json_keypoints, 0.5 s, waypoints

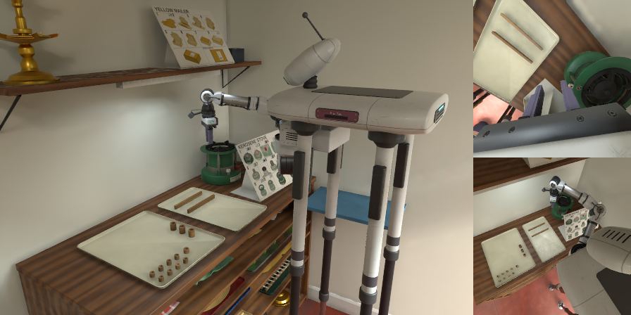R 740 -78 1139, 0 -1 -100, 84 -54 1, 34. Base. Camera -401 1225 1613, 57 -76 -31, -80 -59 -2
{"arm": {"points": [739.8, -76.4, 1259.4, 717.5, -63.1, 1139.2, 762.6, -92.3, 1139.6]}, "base": [0.0, 0.0, 0.000]}

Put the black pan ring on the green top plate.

{"arm": {"points": [739.2, -75.8, 1259.4, 716.6, -62.0, 1139.3, 761.7, -91.2, 1139.5]}, "base": [-0.2, 0.1, 0.000]}
